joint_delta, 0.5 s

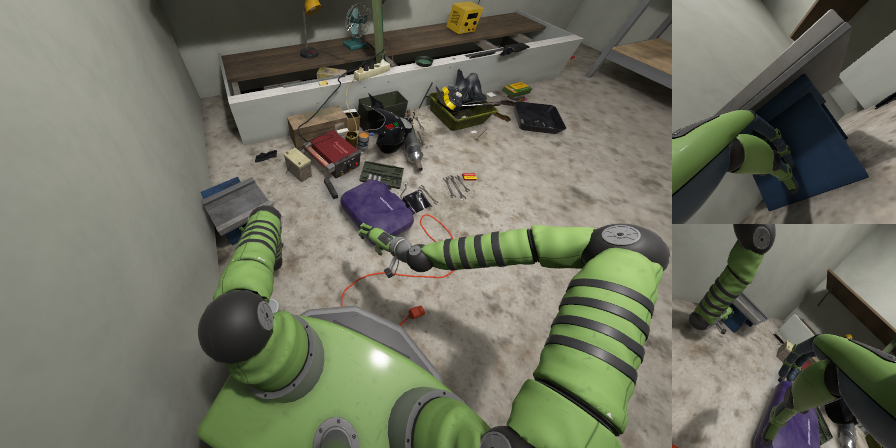R joints 13 70 33 122 -4 -34 -82, 519 109 321, 31 23 -92, 32 89 33, 70, tips 15 -2 145, 23 83 144, 6 83 144. L joints 36 100 -26 68 44 -82 6, 462 721 52, 24 74 -63, -19 -60 -78, 12, tips 15 -27 147, 23 -55 144, 6 -53 143. Torso joints 27. Camera 38 31 1129, 52 24 -82, 42 -91 0

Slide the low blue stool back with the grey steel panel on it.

R500500500500500500500501t500500499i500500500m500500500 L533520473358464592454510t500500500i502491503m501489504
